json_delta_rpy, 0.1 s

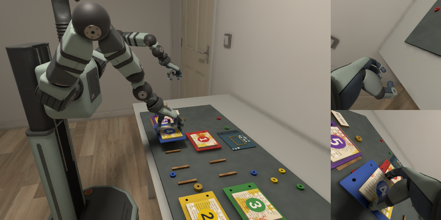R 447 -137 69, 1 0 -100, 98 20 1, 75, tips 12 -5 104, 20 82 105, 5 83 105, -9 35 49. L 502 371 136, 0 0 -100, -99 -17 0, 17, tips 14 -19 90, 14 -60 91, 6 -36 63, -8 -34 56. Base. Camera 422 -880 469, 1 92 -39, 100 -2 -2

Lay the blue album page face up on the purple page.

{"right": {"position": {"x": -1.8, "y": 22.3, "z": 8.0}, "grip": 0.74, "ring": {"ring_x": 0.0, "ring_y": 0.9, "ring_z": -1.4}}, "left": {"grip": 0.22}}
